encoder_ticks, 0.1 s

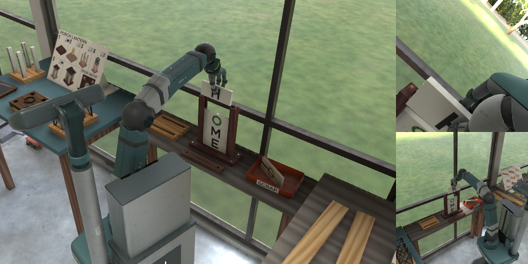R joints 78 8 73 62 0, 183 -528 350, 0 0 -100, 20 -98 0, 8, tips 15 39 125, 22 61 126, 3 61 126. Torso joints 413. Base. Camera -754 424 1118, 59 -54 -59, -66 -75 3
2939,2139,2882,2750,2046,8,15,39,125,22,61,126,3,61,126,413,0,0,2048

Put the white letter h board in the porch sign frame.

2938,2140,2882,2750,2047,0,15,48,122,22,58,125,4,57,124,413,-19,0,2048
